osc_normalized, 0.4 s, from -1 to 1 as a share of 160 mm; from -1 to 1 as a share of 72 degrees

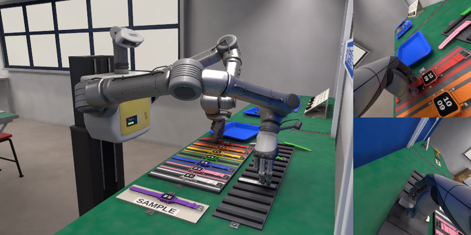R 711 -89 31, 0 0 -100, -1 -100 0, 29, tips 15 28 134, 26 73 135, 7 73 136, -11 44 71. L 418 235 24, -11 4 -99, 2 -100 -4, 16, tips 16 -35 134, 26 -66 136, 6 -67 135, -12 -46 60. Base. Camera 850 -956 444, -47 85 -24, 88 48 -1

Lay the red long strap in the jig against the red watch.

[0.000, 0.000, 0.000, 0.000, 0.000, 0.000, 0.44, 0.000, 0.000, 0.000, 0.000, 0.000, 0.000, 0.000, 0.000, 0.000, 0.000, 0.000, 0.000, 0.003, -0.009, -0.030, 0.000, 0.000, 0.000, 0.99, -0.006, 0.006, 0.000, 0.000, 0.000, 0.000, 0.000, 0.000, 0.000, 0.000, 0.000, 0.000, 0.000, 0.000, 0.000]
